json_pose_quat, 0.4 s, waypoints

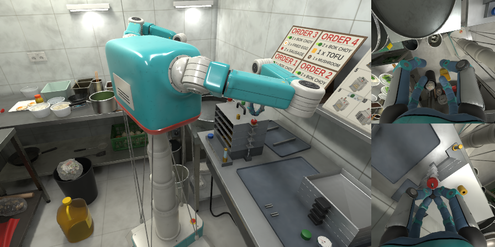R 391 -252 280, 0 0 -100, 23 97 0, 8, tips 0 -12 122, 10 0 122, 0 10 123, -12 0 122. L 359 324 321, 0 0 -100, 24 -97 0, 40, tips 0 26 123, 26 0 123, 0 -27 123, -27 0 123. Base. Camera -358 -780 746, 48 71 -52, 82 -57 -2
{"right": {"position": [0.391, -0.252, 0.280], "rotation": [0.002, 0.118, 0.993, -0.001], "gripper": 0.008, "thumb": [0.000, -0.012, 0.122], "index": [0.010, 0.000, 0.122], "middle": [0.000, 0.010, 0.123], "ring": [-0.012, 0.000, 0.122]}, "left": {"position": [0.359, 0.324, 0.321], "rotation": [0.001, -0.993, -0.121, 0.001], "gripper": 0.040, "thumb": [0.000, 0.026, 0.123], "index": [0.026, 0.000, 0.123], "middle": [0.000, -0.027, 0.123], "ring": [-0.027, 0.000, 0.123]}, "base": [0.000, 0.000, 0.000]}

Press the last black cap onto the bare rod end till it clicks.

{"right": {"position": [0.386, -0.256, 0.274], "gripper": 0.000, "thumb": [0.000, 0.012, 0.106], "index": [-0.019, -0.002, 0.100], "middle": [-0.001, -0.021, 0.099], "ring": [0.019, -0.002, 0.098]}, "left": {"thumb": [0.000, 0.027, 0.122], "index": [0.027, 0.000, 0.123]}}
